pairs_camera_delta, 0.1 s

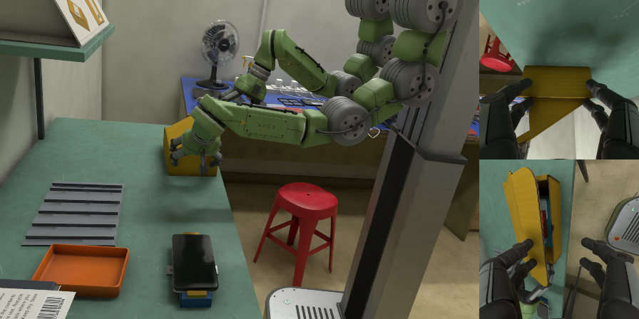R -22 -109 1210, -48 85 22, 84 38 38, 74, tips 19 -47 146, 18 43 147, -18 43 146, -18 -47 147. L -123 -7 1112, -26 35 90, -96 -3 -26, 83, tips 19 49 147, 18 -50 146, -18 -51 147, -18 49 147. Base. Camera 1336, 13 -92 -38

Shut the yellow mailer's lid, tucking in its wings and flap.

R: position x=+1 y=+5 z=+3 rotation rx=+0.2 ry=+0.2 rz=-0.6 grip=-14 thumb thumb_x=+0 thumb_y=+7 thumb_z=+0 index index_x=+0 index_y=-6 index_z=+0 middle middle_x=+0 middle_y=-6 middle_z=+0 ring ring_x=+0 ring_y=+9 ring_z=+0 | L: position x=+0 y=+10 z=+5 rotation rx=-1.0 ry=+0.1 rz=-0.4 grip=+1 thumb thumb_x=+0 thumb_y=+0 thumb_z=+0 index index_x=+0 index_y=+0 index_z=+0 middle middle_x=+0 middle_y=+6 middle_z=+1 ring ring_x=+0 ring_y=+4 ring_z=+0 | base forward=+0 left=+0 turn_left=+0.0
